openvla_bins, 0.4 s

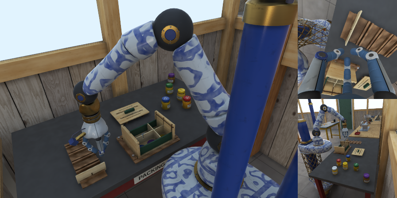R -185 192 754, 5 85 53, -45 -45 77, 19, tips 0 -18 146, 15 9 146, -15 9 147. Base. Camera 660, -5 -85 -52

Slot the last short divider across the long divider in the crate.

119 155 137 125 115 118 35 128 128 128 128 128 128 128 128 128 128 128 128
